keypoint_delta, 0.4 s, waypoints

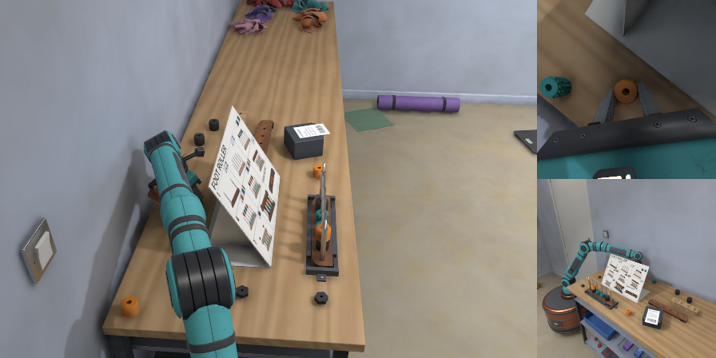R -228 939 1232, 28 91 29, 72 0 -70, 38. Base. Camera 1824, 0 58 81, 100 0 0

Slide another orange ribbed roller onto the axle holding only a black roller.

R522363452538499464479500513 B500500500
